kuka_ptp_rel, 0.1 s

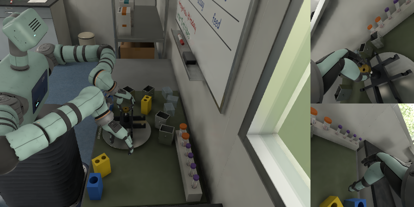R joints 105 89 -78 123 -144 108 -121, 515 -309 200, 0 0 -100, 82 -57 0, 73, tips 12 -4 105, 17 82 106, 4 82 105. L joints 107 24 -69 94 108 -134 151, 520 -59 171, 0 2 -100, -96 -26 0, 24, tips 13 -20 104, 19 -56 105, 4 -58 105. Torso joints 156. Base. Camera 582 -836 801, 7 79 -61, 100 -6 4

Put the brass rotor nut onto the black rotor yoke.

R: GRIP(73.7)
L: PTP_REL {A1 -0.39, A2 -0.10, A3 -0.28, A4 0.23, A5 -0.53, A6 0.27, A7 0.14}
L: GRIP(9.2)
